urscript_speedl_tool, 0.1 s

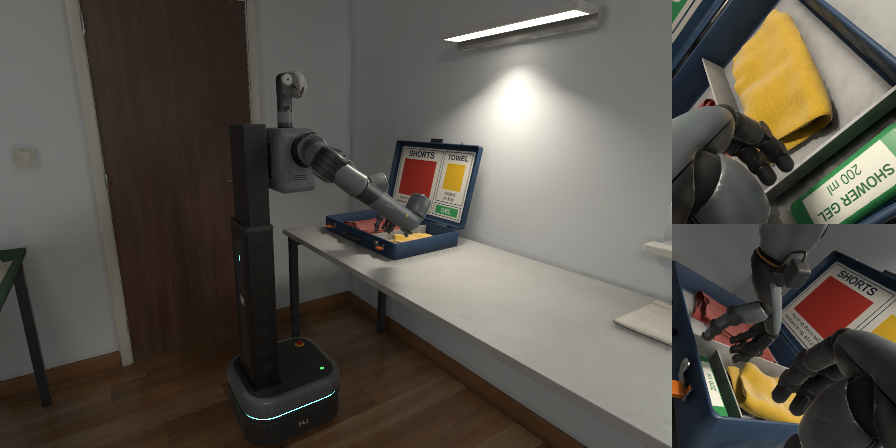R 270 401 1444, 3 90 43, 8 -43 90, 39, tips 17 19 123, 26 75 125, 6 75 124, -15 75 121. L 205 461 1647, -32 95 1, -77 -25 -58, 54, tips 16 -12 124, 27 -82 124, 6 -82 125, -16 -82 121. Base. Camera 561, 0 26 97, 100 0 0

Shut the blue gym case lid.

speedl(in_tool([0.000, 0.000, 0.000, 0.00, 0.00, 0.00]), a=5) # right
rq_move(150) # right
set_thumb([0.000, 0.000, 0.000]) # right
set_index([0.000, 0.000, 0.000]) # right
set_middle([0.000, 0.000, 0.000]) # right
set_ring([0.000, 0.000, 0.000]) # right
speedl(in_tool([0.000, 0.000, 0.000, 0.00, 0.00, 0.00]), a=5) # left
rq_move(112) # left
set_thumb([0.000, 0.000, 0.000]) # left
set_index([0.000, 0.000, 0.000]) # left
set_middle([0.000, 0.000, 0.000]) # left
set_ring([0.000, 0.000, 0.000]) # left
set_base([0.000, 0.000, 0.00])
